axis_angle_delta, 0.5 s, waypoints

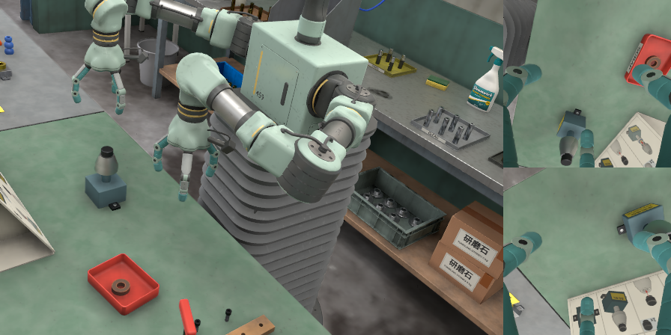R 471 -206 207, 0 0 -100, 73 68 0, 110, tips 0 -63 147, 55 31 147, -54 31 147. L 437 165 206, 0 0 -100, 50 87 0, 110, tips 0 63 147, 54 -32 147, -54 -31 147. Base. Camera 942 969 874, -54 -64 -54, -82 55 18

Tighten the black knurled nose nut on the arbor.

done
